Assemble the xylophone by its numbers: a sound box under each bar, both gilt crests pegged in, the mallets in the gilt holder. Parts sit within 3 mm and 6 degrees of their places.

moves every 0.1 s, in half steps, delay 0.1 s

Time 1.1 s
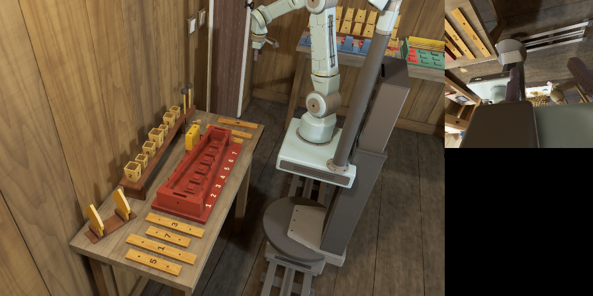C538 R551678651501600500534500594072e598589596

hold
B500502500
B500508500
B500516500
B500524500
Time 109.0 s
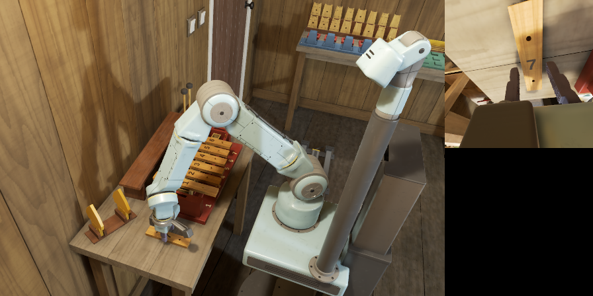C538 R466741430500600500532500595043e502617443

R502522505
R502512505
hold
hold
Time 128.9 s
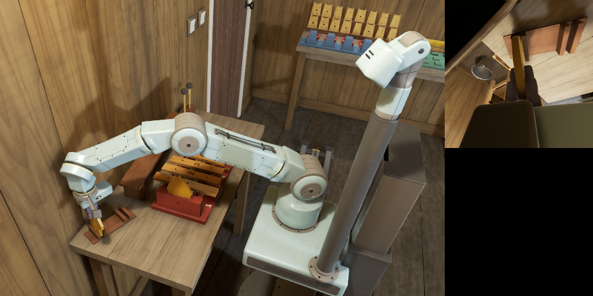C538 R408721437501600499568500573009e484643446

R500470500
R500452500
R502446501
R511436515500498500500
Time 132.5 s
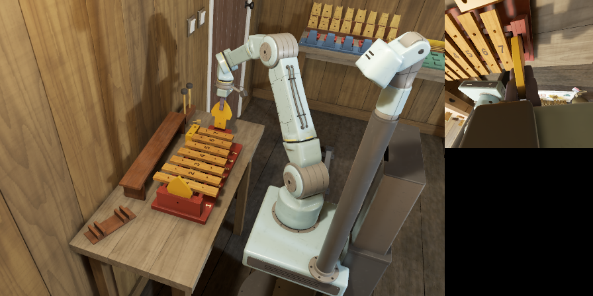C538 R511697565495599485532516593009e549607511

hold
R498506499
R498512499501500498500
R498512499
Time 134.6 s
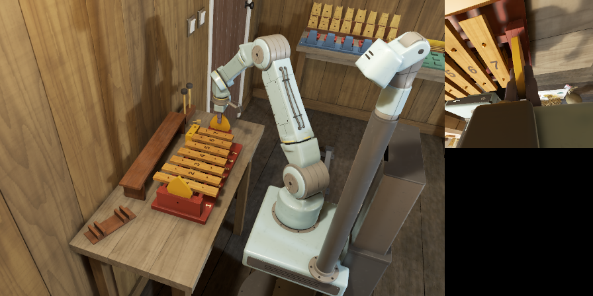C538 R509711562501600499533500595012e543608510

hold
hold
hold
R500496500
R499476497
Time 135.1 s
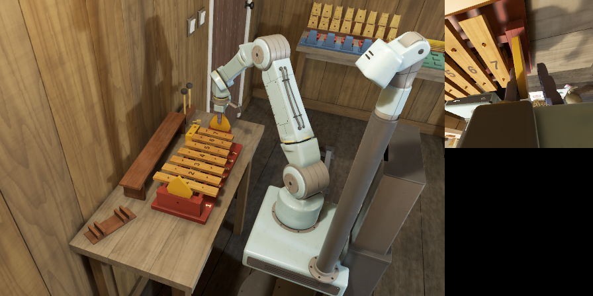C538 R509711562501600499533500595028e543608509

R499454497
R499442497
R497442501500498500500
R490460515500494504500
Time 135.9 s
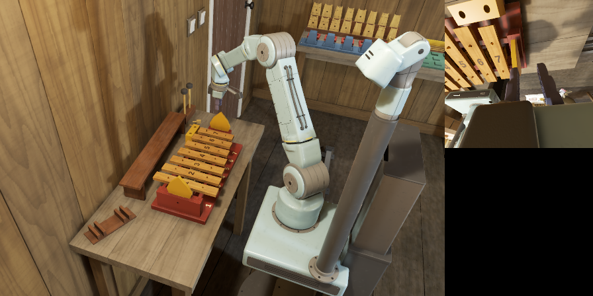C538 R504700570493600501524501597028e546608512

R466560562504482517500
R462570571503478520500
R457582580503476525500
R456582582503476525500
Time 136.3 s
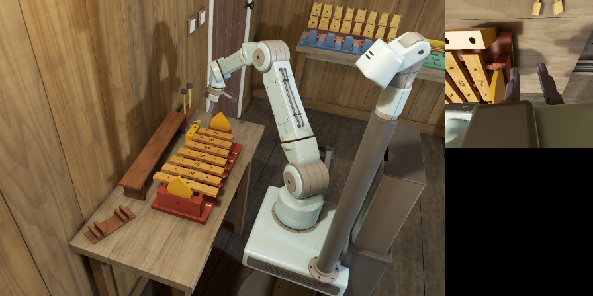C538 R497714584479598500509501600028e547624528

R459574574502478522500
R467560558501484520500
R476552546501486515500
R480548535500490511500
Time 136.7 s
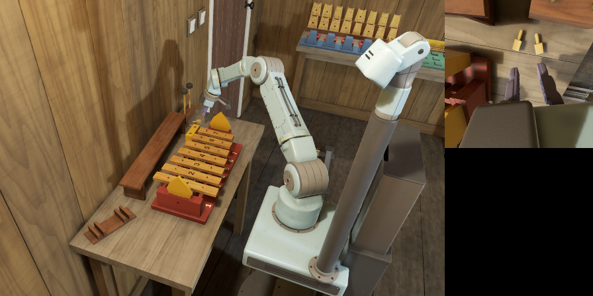C538 R489729598465594497494501600028e548644542

R485548528501492509500
R492530516
hold
R498500499
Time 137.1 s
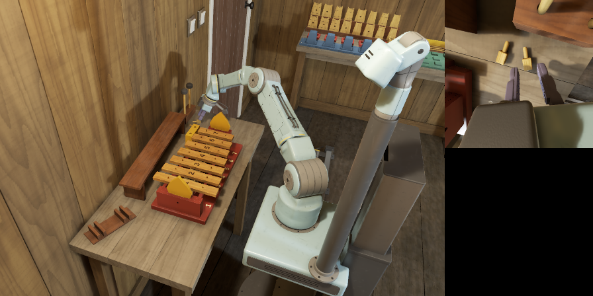C538 R486736604460592495489500599028e547653545

hold
hold
hold
R500516500
R500532500
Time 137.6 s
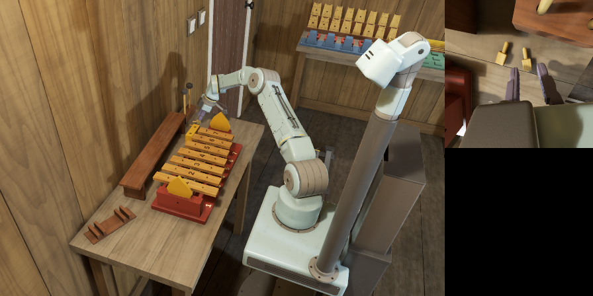C538 R486737603460592496489500599028e547653546

R499534504
R498524510
R500516506
hold
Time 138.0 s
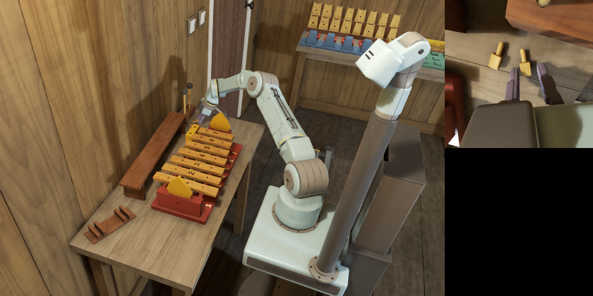C538 R486743605460592495489500599028e546658547

hold
hold
R499500502499500502484
hold
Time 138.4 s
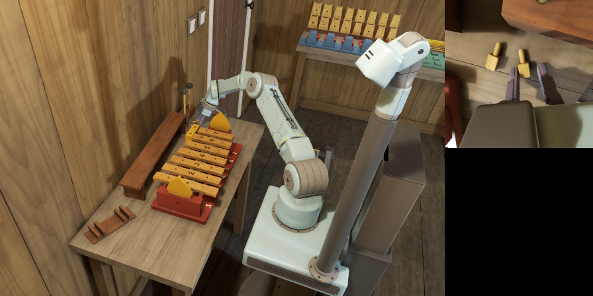C538 R486743605460592495489500599027e546658547

R500500500
hold
R500496500
R503482499500498500500
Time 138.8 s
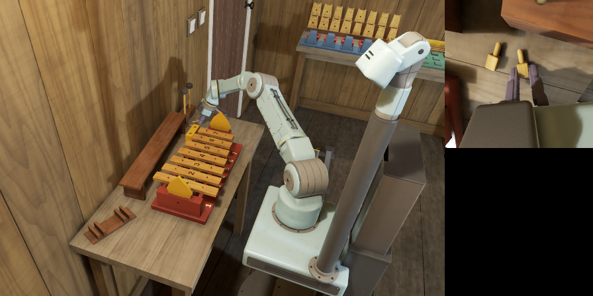C538 R486743605460591495489500599016e547658547

R506466496500494500495
R518464486500480500500
R529472475500468500500
R536480473500464500500
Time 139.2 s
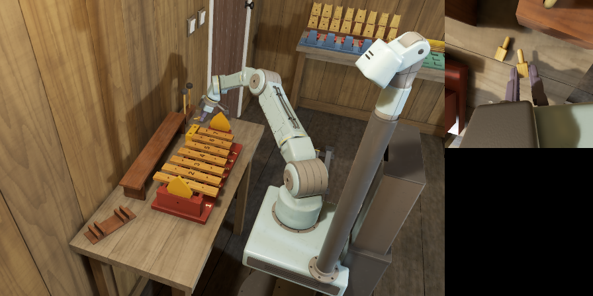C538 R489737602461591490475500597015e550653546

R537482471500462500500
R544484463500454500500
R556480455500444500500
R563480453500440500500
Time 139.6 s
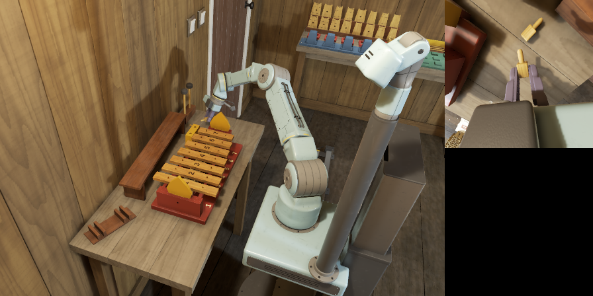C538 R499732594466591477443499582015e558648546

R563478453500438500500
R554482459500444500500
R546484464500452500500
R539490466498460499500
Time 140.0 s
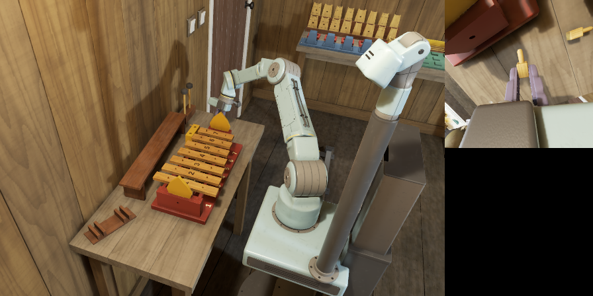C538 R511728584478591466414499552015e565642544

R533492465498466499500
R521504463500474500500
R509512461500482500500
R502508473500490500500
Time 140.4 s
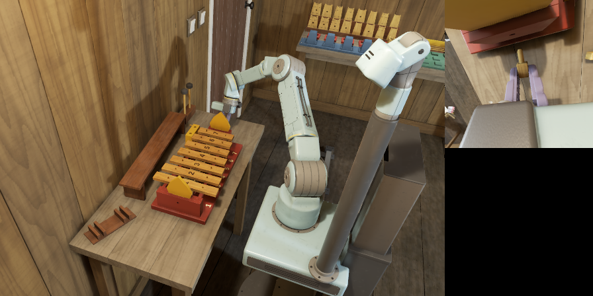C538 R516729576486591462406499533015e568638543

hold
hold
hold
R497500497
R494500493
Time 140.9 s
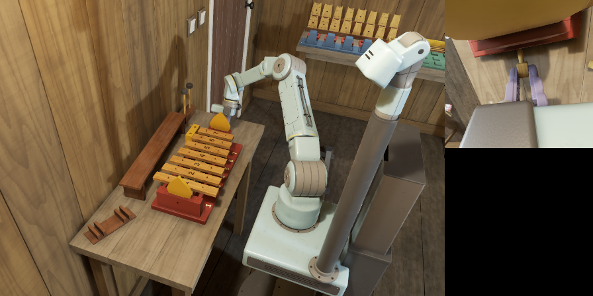C538 R516729575486591462405499531015e568637542

R495500492
R498500493
R500500496
R498500495
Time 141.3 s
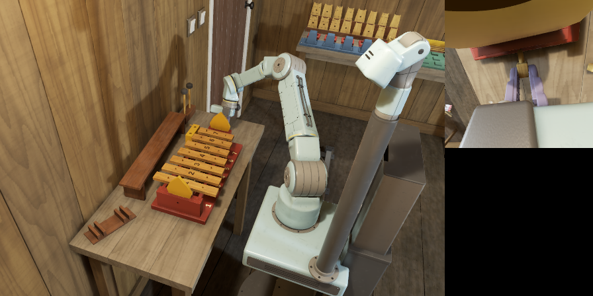C538 R515729573486591462405499531015e567637542

R498500495
R498500495
R497500490
R495500485
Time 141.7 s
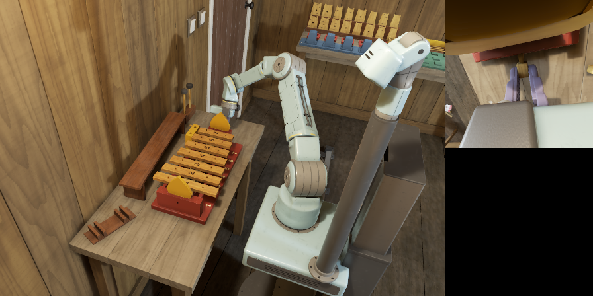C538 R515729572486591462405499532015e567636542

R495500485
R495500485
R497500490
hold
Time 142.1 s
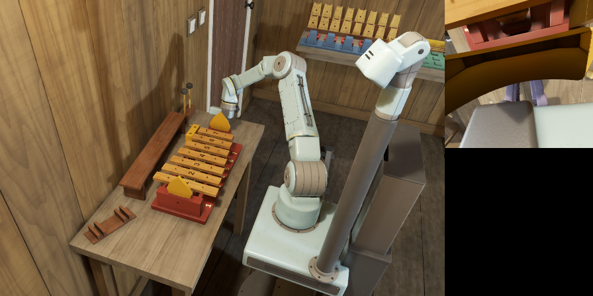C538 R514729569486591462405499532015e567634541

hold
R500500500500500500512
hold
hold
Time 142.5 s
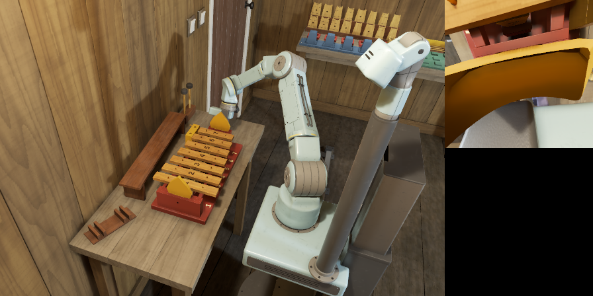C538 R514729569486591462405499532022e567634541

hold
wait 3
R503500499
R507488503
R508466512
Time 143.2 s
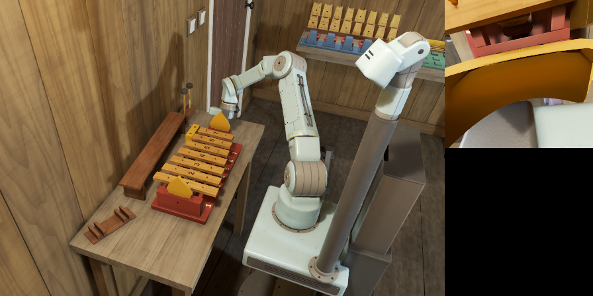C538 R514728569486591462405499532027e568634540

R507452516
R505446510
R502458505
R499478502
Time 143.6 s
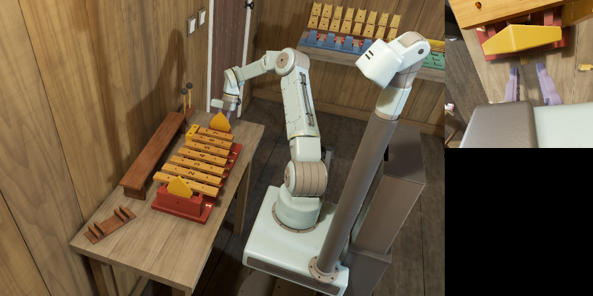C538 R516717571486591462405499532027e569629538

hold
hold
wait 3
R501502498
hold
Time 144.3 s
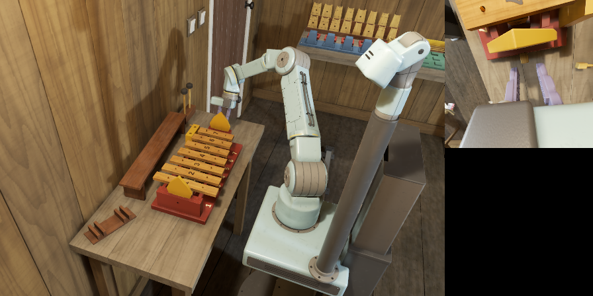C538 R515717571486591462405499532027e569629537

R500500500
hold
B500499500
B500494500
B501484500
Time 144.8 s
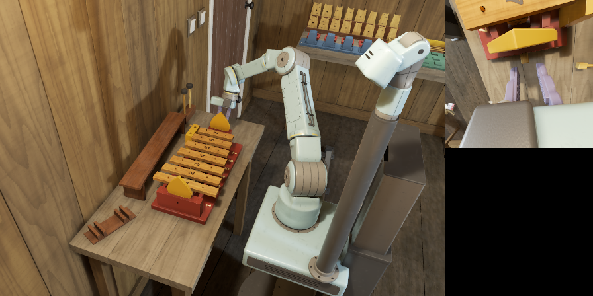C538 R516717572486591462405499532027e569629538

B501473500
B500463500
B501453500
B502446500
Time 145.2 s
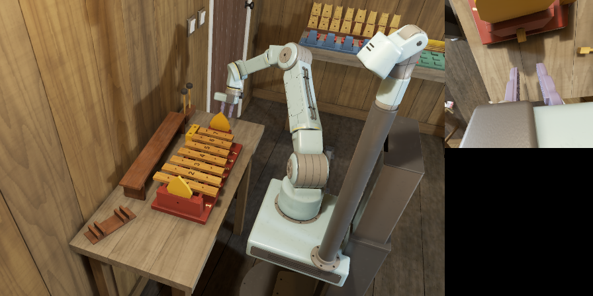C538 R521717586486591462405499532027e574629553

B502442499
B501438499
B501437500
B502438500
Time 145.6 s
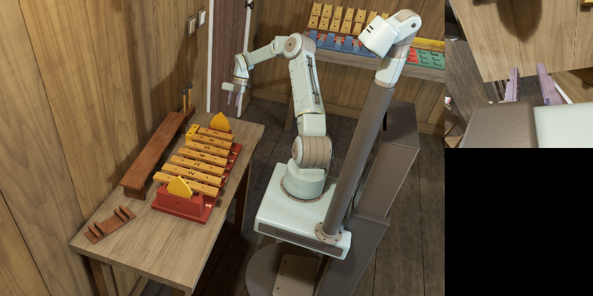C538 R530717612486591462405499532027e583629578

B502440500
B502446500
B501453500
B501461500
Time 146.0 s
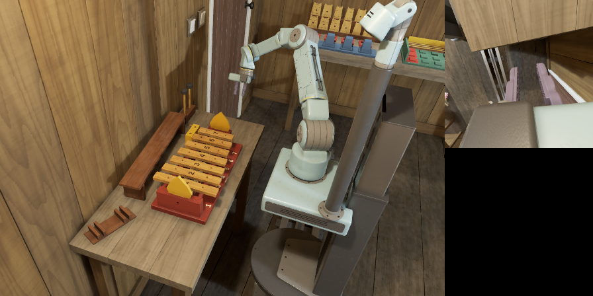C538 R538717635486591462405499532027e591629601

B501470499
B500481500
B500492500
hold
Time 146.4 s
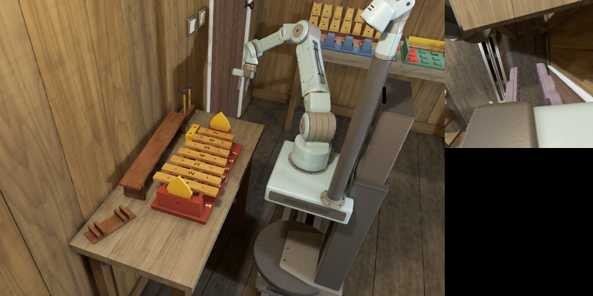C538 R541717644486591462405499532027e594629610

hold
hold
hold
R485494488500512500493
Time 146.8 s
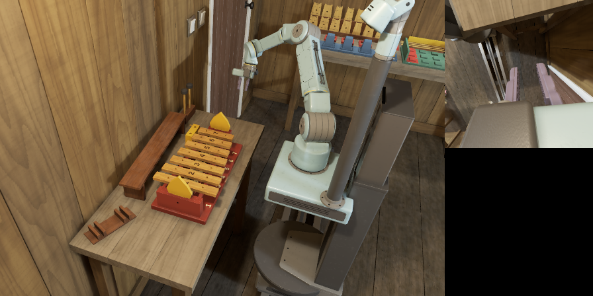C538 R541717644486591462405499532027e594629610

R469490475500524500500
R459494467500530500500
R454506463500536500500
R441516452500546500500
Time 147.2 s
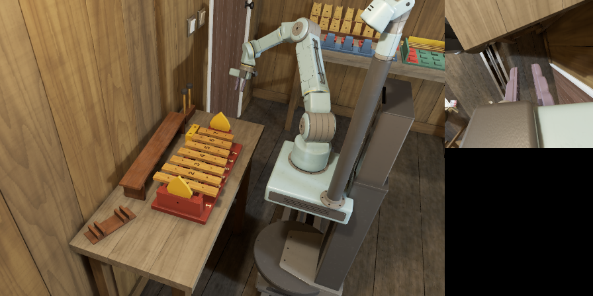C538 R533717637478591466415499552020e592625606

R426522442500556500500
R419524437500564500500
R416524434500568500500
R414526428500570500500
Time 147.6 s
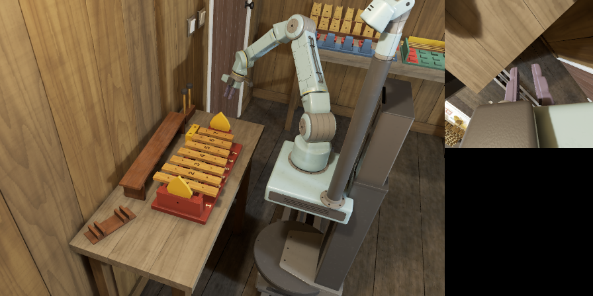C538 R515722623465591479447499585020e582619600

R415526431500570500500
R419524437500566500500
R424524441500562500500
R429522445500558500500
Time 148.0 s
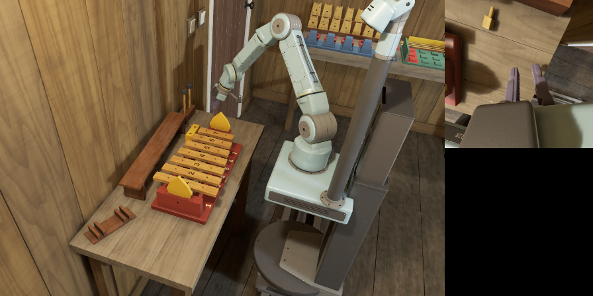C538 R498727609460591498494500600020e563616588

R435520447500554500500
R443518452500548500500
R450516457500542500500
R458518465500536500500
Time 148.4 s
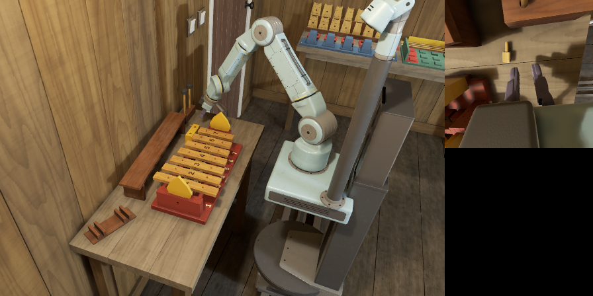C538 R485731598462591512531500595020e544616572

R464526471501530498500
R473528477501522498500
R485516488
hold
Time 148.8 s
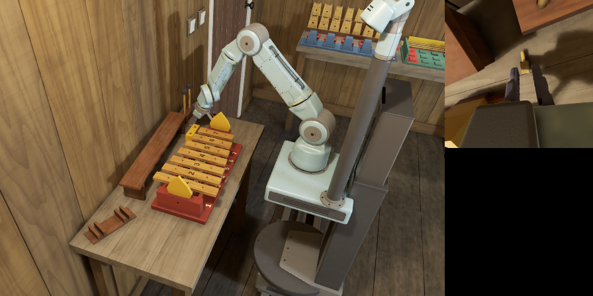C538 R479736593465592519546500589020e534619563

hold
R501500498500500500500
hold
R500504500
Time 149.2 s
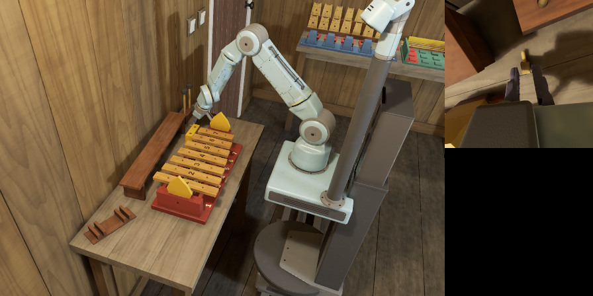C538 R479736594465592519547500588020e534619563

R500518500
R501530503
R501534503
R501526503
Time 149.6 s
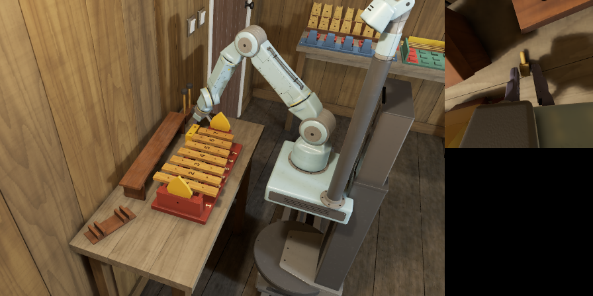C538 R479742594465592519547500589020e533623566

R502512501
hold
hold
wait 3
R498500499
